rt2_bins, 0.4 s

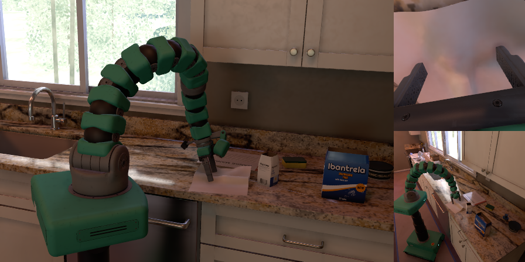R 519 190 28, 23 -18 -96, 60 80 -1, 97. Camera -260 -1191 619, 44 86 -26, 89 -45 3

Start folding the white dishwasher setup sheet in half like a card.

0 128 128 117 128 128 128 31
